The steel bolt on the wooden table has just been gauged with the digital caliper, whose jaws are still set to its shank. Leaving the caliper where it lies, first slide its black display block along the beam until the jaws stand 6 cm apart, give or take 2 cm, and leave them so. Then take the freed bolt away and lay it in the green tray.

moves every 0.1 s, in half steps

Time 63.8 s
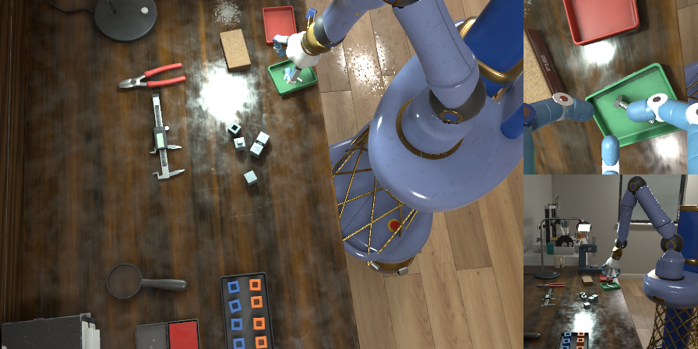C573 R533824429473594521573534441040t500471633i524514633m476514633e569689392

R515422489500528500500t500485513i512507512m485509513
R513434488500524498500
R512452490498518498500i506503506
R508474493t500498502
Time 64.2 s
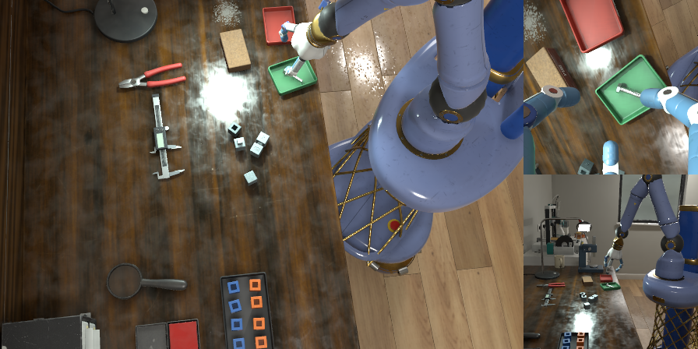C573 R537809427478594526561534429071t500457647i537521645m461523646e584680386

R502492498500504500500
Rt500498500
hold
hold
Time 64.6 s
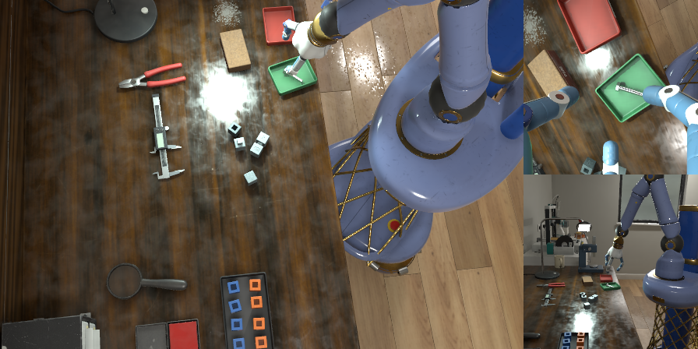C573 R537808426478594526560534428074t500455647i539522647m461523646e585680386

hold
Ri500500499
hold
hold
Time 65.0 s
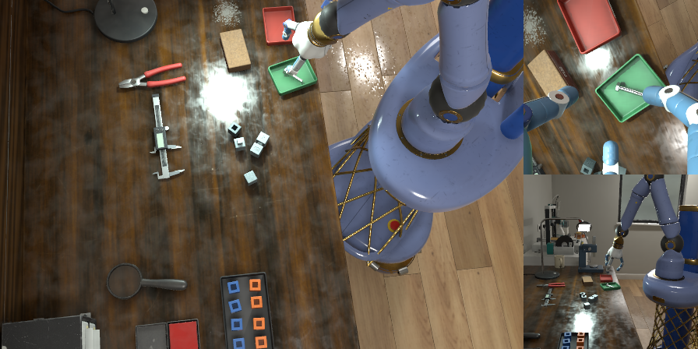C573 R537808426478594526560534428074t500455647i539522646m461523646e585680386

hold
hold
hold
hold
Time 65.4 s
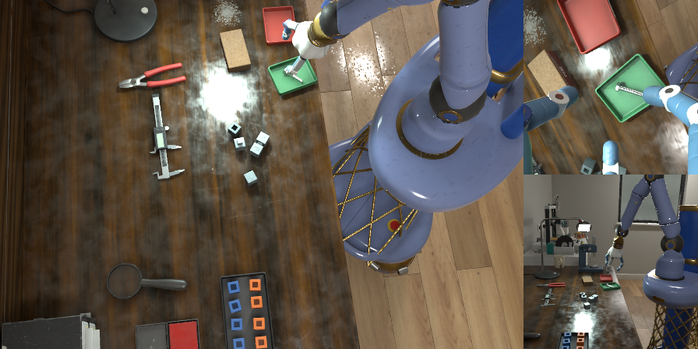C573 R537808426478594526560534428074t500455647i539522646m461523646e585680386

done
